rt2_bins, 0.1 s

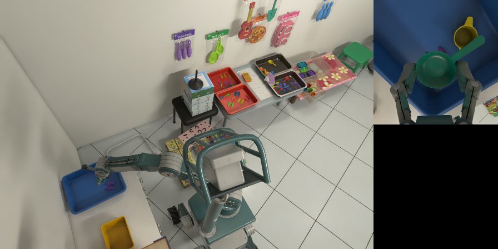R 408 574 895, 17 26 -95, 84 -54 0, 47. Base. Camera -277 417 2307, 48 -25 -84, -42 -90 2

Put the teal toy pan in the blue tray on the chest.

0 128 128 128 128 128 128 106 128 131 128
